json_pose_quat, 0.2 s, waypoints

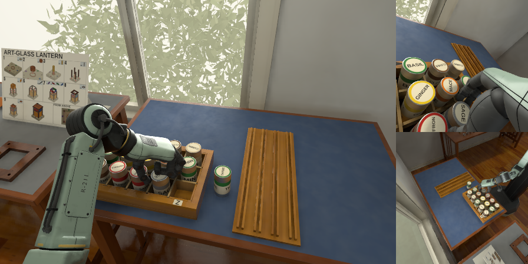R 604 98 97, 0 0 -100, 76 -66 0, 52, tips 19 20 149, 31 90 151, 8 91 150, -14 51 68. Base. Camera 217 -219 622, 71 35 -61, 43 -90 -3
{"arm": {"position": [0.604, 0.098, 0.097], "rotation": [0.001, 0.910, 0.415, 0.002], "gripper": 0.052, "thumb": [0.019, 0.020, 0.149], "index": [0.031, 0.090, 0.151], "middle": [0.008, 0.091, 0.150], "ring": [-0.014, 0.051, 0.068]}, "base": [0.000, 0.000, 0.000]}

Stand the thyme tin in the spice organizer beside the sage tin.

{"arm": {"position": [0.604, 0.099, 0.105], "gripper": 0.051, "thumb": [0.019, 0.021, 0.149], "index": [0.031, 0.091, 0.150], "ring": [-0.014, 0.049, 0.077]}}
